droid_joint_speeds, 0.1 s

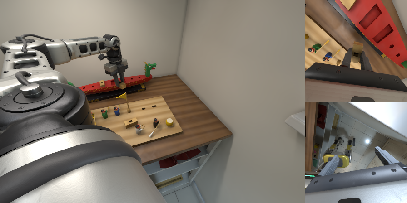R joints -9 134 49 115 -36 96 -145, 279 -210 404, 0 0 -100, 30 -95 0, 110. L joints 83 97 -90 80 -88 84 -93, 301 621 118, 0 -1 -100, 97 24 0, 25. Torso joints 480. Base. Head 52 42. Camera 92 66 480, 47 59 -66, 78 -62 0

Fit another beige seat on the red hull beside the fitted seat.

[0.01, 0.00, 0.00, 0.01, 0.00, 0.00, 0.01, 0.00, -0.03, -0.25, 0.12, -1.04, 0.04, 0.07, -1.96, 1.00, 0.000, 0.000, 0.000, 0.00, 0.00, 0.00]
